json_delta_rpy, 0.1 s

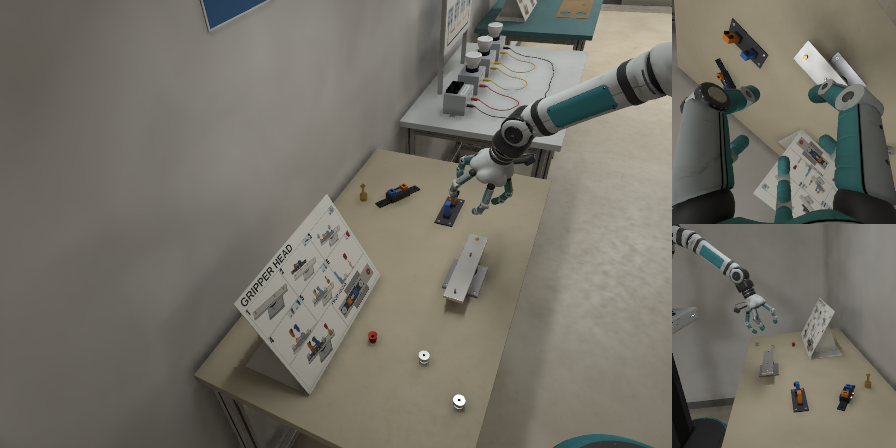R 672 -159 271, 38 -15 -91, 12 99 -11, 98, tips 0 -57 147, 54 -17 146, 34 46 147, -34 46 147, -54 -17 146. Base. Camera 358 804 1004, 49 -59 -64, -82 -57 -9

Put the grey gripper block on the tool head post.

{"arm": {"position": {"x": 6.5, "y": 7.9, "z": -8.2}, "rotation": {"roll": -3.2, "pitch": 1.4, "yaw": 8.9}}}
